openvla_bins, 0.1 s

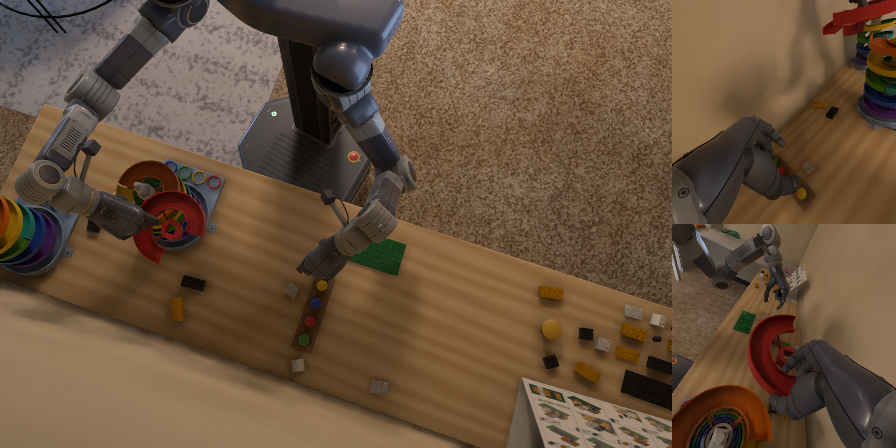R -419 -20 1191, 14 6 99, 84 52 -15, 20, tips 15 23 125, 16 70 125, 6 45 62, -10 43 55, -22 42 51. L -58 80 1262, -24 9 97, 69 -68 24, 31, tips 15 -15 125, 14 -79 125, 6 -44 74, -10 -40 66, -21 -39 60. Base. Camera 2250, 0 -21 -98

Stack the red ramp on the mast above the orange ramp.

128 128 128 128 128 128 12 128 128 128 128 128 128 128 128 128 128 128 128 128 128 128 128 128 128 128 128 128 84 128 128 128 128 128 128 128 128 128 128 128 128 128 128 128 130 117 128
